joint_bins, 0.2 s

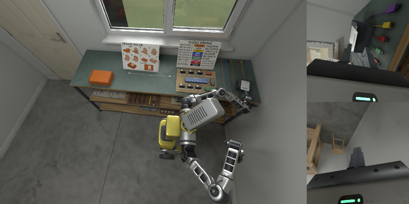R joints 152 43 -113 119 -70 107 -63, 355 -243 204, 31 -44 -85, 82 58 0, 0. L joints 105 21 -132 61 -131 96 24, 629 398 76, 27 93 -24, -7 -23 -97, 35. Torso joints 270. Base. Camera -154 -300 1233, -8 43 -90, 100 8 -5

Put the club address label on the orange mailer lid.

128 127 128 128 128 128 128 0 122 133 138 115 117 121 118 81 128 128 128 128
